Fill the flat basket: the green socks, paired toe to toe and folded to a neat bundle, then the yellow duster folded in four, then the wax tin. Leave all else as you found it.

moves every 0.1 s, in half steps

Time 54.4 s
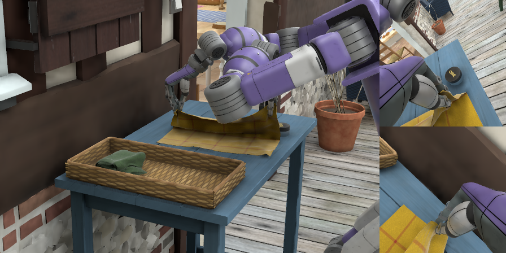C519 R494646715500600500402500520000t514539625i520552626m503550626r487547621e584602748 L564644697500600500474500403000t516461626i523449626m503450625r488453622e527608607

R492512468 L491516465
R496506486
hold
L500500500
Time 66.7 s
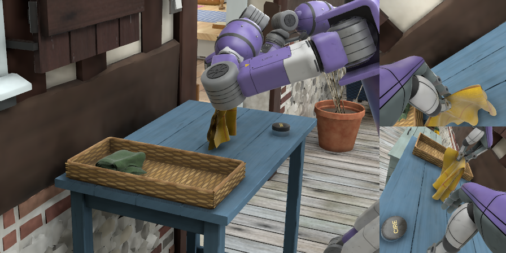C519 R564634735500600500428500431076t515501624i521592625m504592625r487593622e649581776 L527621691507600497593492464000t515466624i523452625m504451625r487453622e525602619

L505436434489510476500e468410440
L503442428491510475500e478410427
L495462421493506479500e490420406
L489480413493504484500e503430395
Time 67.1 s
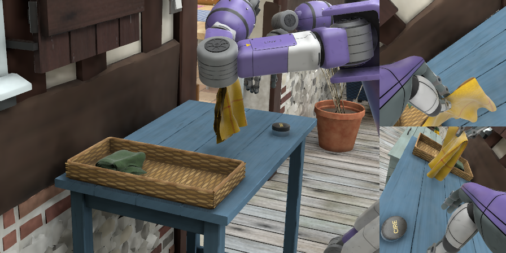C519 R564634735500600500428500431076t515501624i521592625m504592625r487593622e649581776 L527610675522597490588476459000t515466624i523452625m504451625r487453622e520584603

L484492406495502489500e517452393
L482504407497500493500e528484397
L480508403497500493500e538496395
L481508405497500493500
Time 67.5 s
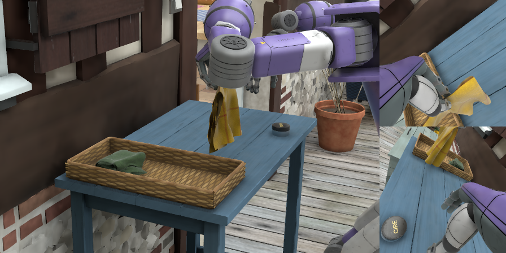C519 R564634735500600500428500431076t515501624i521592625m504592625r487593622e649581776 L523611654527595488586470459000t515466624i523452625m504451625r487453622e526578579

L481506405497500493500
L481506405497500493500
L481508405496500495500
L481508405496500495500
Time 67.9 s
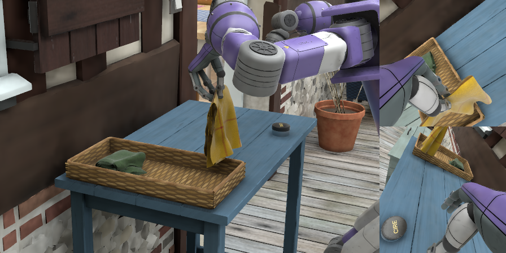C519 R564634735500600500428500431076t515501624i521592625m504592625r487593622e649581776 L519613632531594485585465460000t515466624i523452625m504451625r487453622e538577559

L482506412498500495500
L483506418498500495500
L486504436496500495500
L491502460
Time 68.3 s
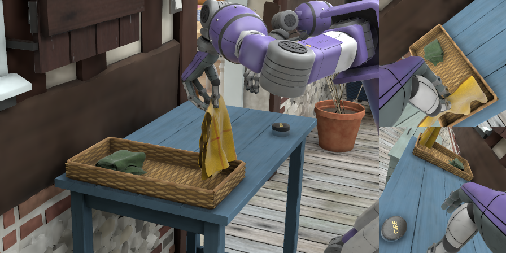C519 R564634735500600500428500431076t515501624i521592625m504592625r487593622e649581776 L516614616535592483583461461000t515465624i523452625m504451625r487453622e551574548

L496502482
hold
L500500500
hold
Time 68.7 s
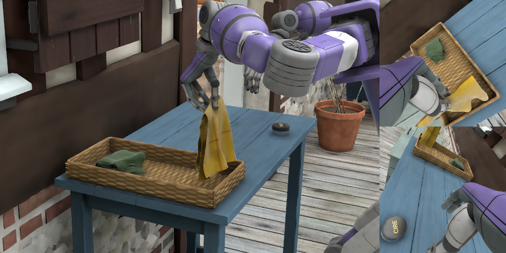C519 R564634735500600500428500431076t515501624i521592625m504592625r487593622e649581776 L516614615535592483583461461000t515465624i523452625m504451625r487453622e552573547

hold
hold
hold
hold
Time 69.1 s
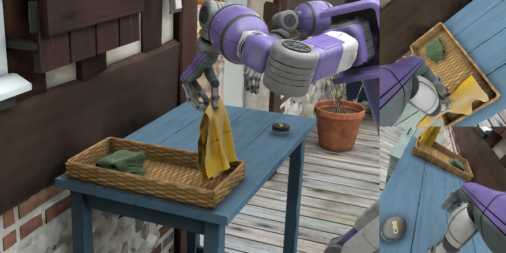C519 R564634735500600500428500431076t515501624i521592625m504592625r487593622e649581776 L516614615535592483583461461000t515465624i523452625m504451625r487453622e552573547

L502510499
L504522498502500499500
L500540500
L491556504
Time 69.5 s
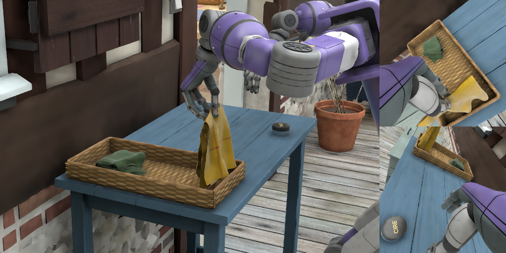C519 R564634735500600500428500431076t515501624i521592625m504592625r487593622e649581776 L516620615535592484583461461000t515465624i523452625m504451625r487453622e553574546

L478566510
L466572518501500502500
L457570522502500505500
L451568522503500507500
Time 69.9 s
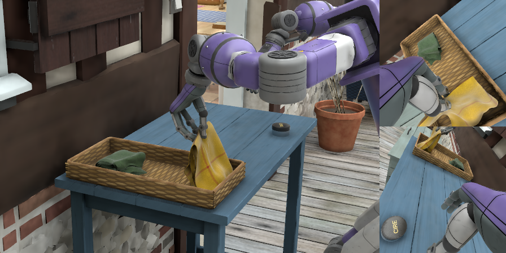C519 R564634735500600500428500431076t515501624i521592625m504592625r487593622e649581776 L508635619534593485584463460000t515465624i523452625m504451625r487453622e549578549

L445564525504500509500
L444562526505498511500
L443556528506498513500
L444552527507500515500e478522525
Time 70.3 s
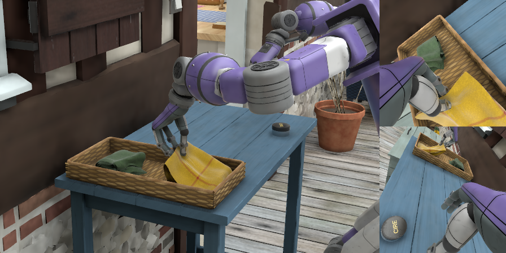C519 R564634735500600500428500431076t515501624i521592625m504592625r487593622e649581776 L496649625527596488587471459000t515465624i523452625m504451625r487453622e543586556

L442546526508500518500
L440540527510500522500
L442536526510500522500
L445534525510500522500
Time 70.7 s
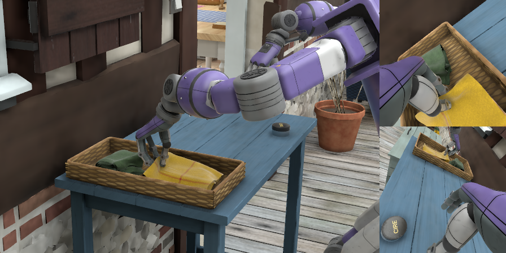C519 R564634735500600500428500431076t515501624i521592625m504592625r487593622e649581776 L482658631513599495590486458000t515465624i523452625m504451625r487453622e540591561

L454524521509500520500
L463516519508500518500
L473510512507498515500
L484506507504498509500i497511495m500505498
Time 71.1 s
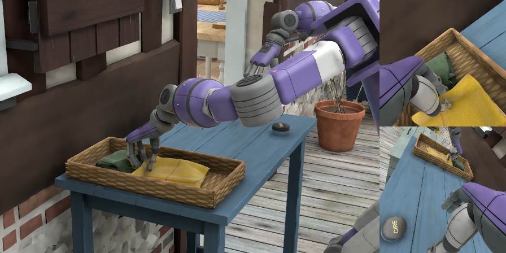C519 R564634735500600500428500431076t515501624i521592625m504592625r487593622e649581776 L475662634501600500591499458000t515465624i523452625m504451625r487453622e539595564

L493500503t501486496i498505498m500501499r500497500
Lt500496499i498494500m500493500r500493500
Lt500503500i499489500m500489500r500489500
Lt500505500i499490499m500488500r501492500
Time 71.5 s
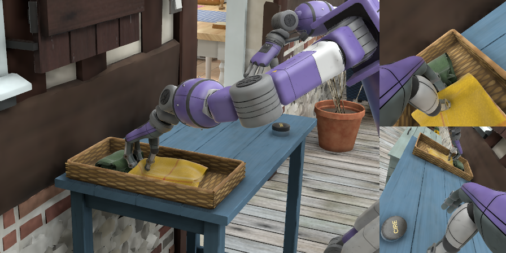C519 R564634735500600500428500431076t515501624i521592625m504592625r487593622e649581776 L474662635500600500591500458007t515465624i522445625m504442625r487444622e538595564

Li499489500m500492500r500492499
Li499494500m500497500r500494500
hold
Li500500501
L498500501
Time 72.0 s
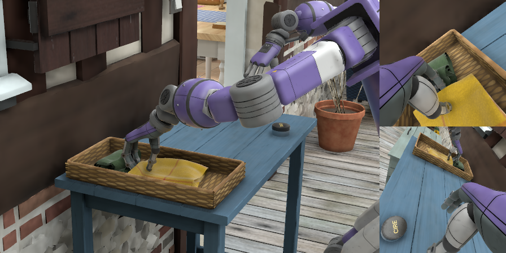C519 R564634735500600500428500431076t515501624i521592625m504592625r487593622e649581776 L474661635500600500591500458017t515469624i521437625m504437625r488437622e538595564

Lt500499500i500501500
L498500501
hold
hold
R505506496 L496494502
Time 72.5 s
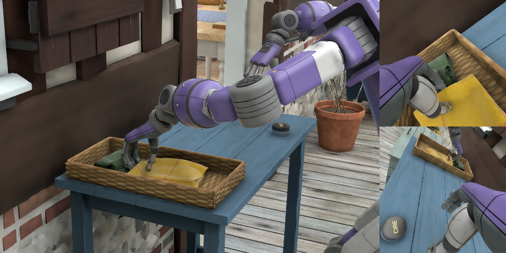C519 R564634735500600500428500431076t515501624i521592625m504592625r487593622e649581776 L474662635500600500591500458016t515468624i521438625m504437625r488437622e538595564

R509514491 L493488503
R516522486 L491478504
R522532481 L489466505
R526536479 L488454503
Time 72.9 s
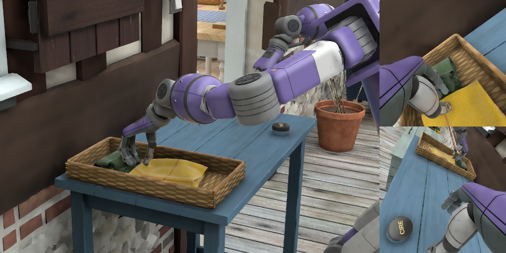C519 R567638732500600500428500431076t515501624i521592625m504592625r487593622e651582775 L472657636500600500591500458016t515468624i521438625m504437625r488437622e537594565

R529538478 L488446497
R529538476 L487442482
R527540477 L485438463
R527538477 L485440448e514462472
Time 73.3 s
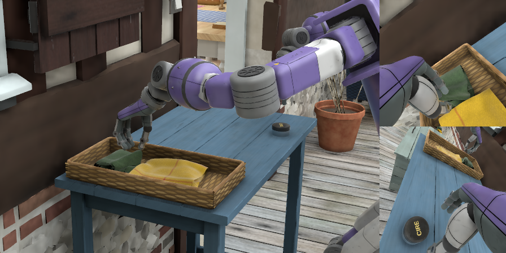C519 R573647727500600500428500431076t515501624i521592625m504592625r487593622e654582775 L469644632500600500591500458016t515468624i521438625m504437625r488437622e538589562

R525536478 L483442438
R520528482 L484446435
R513518490 L484452441
R506510495 L488462455
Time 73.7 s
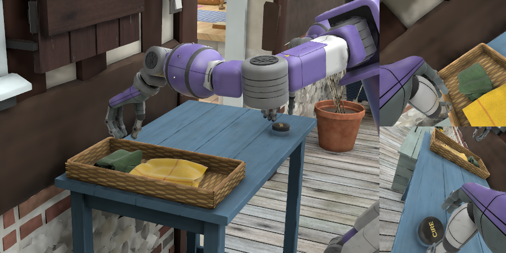C519 R577653724500600500428500431076t515501624i521592625m504592625r487593622e656583774 L465632618500600500591500458016t515468624i521438625m504437625r488437622e542582556

L491474471
L496488486
hold
hold
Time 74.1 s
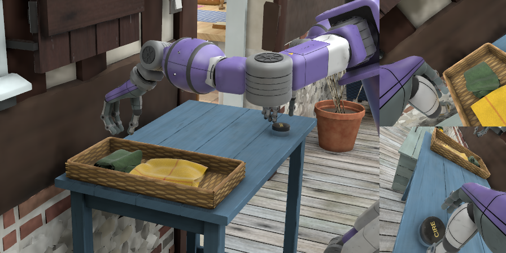C519 R578654723500600500428500431076t515501624i521592625m504592625r487593622e656583774 L464629614500600500591500458016t515468624i521438625m504437625r488437622e543581555

R500512500
R499526498
R499538498
R498542501
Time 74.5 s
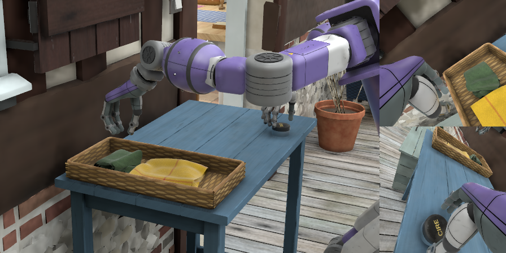C519 R577659723500600500428500431076t515501624i521592625m504592625r487593622e654585774 L464629614500600500591500458016t515468624i521438625m504437625r488437622e543581555

R500538500
R500526500
R502512499
R500504500
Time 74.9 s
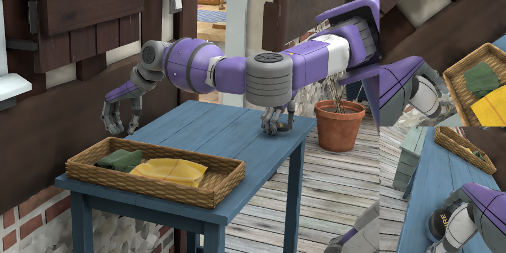C519 R577665723500600500428500431076t515501624i521592625m504592625r487593622e653588774 L464629614500600500591500458016t515468624i521438625m504437625r488437622e543581555

hold
Rt500503500i500496500m500497500r500497500
Rt500508500i500491500m500492500r500492500
Rt500512500i500487500m500488500r500488500
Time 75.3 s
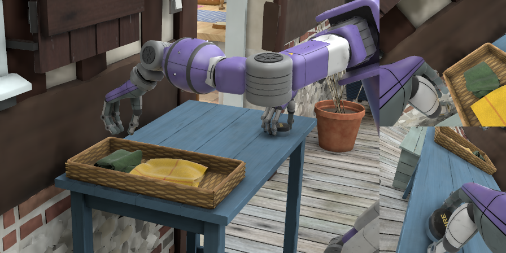C519 R577665723500600500428500431065t515506624i521586625m504587625r487587622e653588774 L464629614500600500591500458016t515468624i521438625m504437625r488437622e543581555

Rt500512500i500487500m500488500r500488500
Rt500511500i500495500m500490500r500490500
Rt500498500i500501500m500495500r500495500
Rt500502500i500497500m500500499r500496500
